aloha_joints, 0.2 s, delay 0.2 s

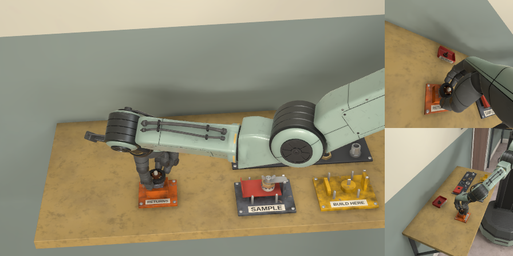R joints 22 47 43 -36 -100 102, 636 -361 63, 0 1 -100, -61 -79 0, 44, tips 19 24 149, 31 87 150, 8 87 150, -14 52 67. Torso joints 681. Camera 703 739 1094, -11 -77 -63, -98 18 -4
[0.391, 0.827, 0.748, -0.625, -1.737, 1.780, 0.38, 0.019, 0.024, 0.149, 0.031, 0.087, 0.150, 0.008, 0.087, 0.150, -0.014, 0.052, 0.067, 0.681]

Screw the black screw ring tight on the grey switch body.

[0.395, 0.658, 1.066, -0.641, -1.642, 1.407, 0.44, 0.020, 0.021, 0.149, 0.031, 0.091, 0.150, 0.008, 0.091, 0.150, -0.014, 0.049, 0.078, 0.681]
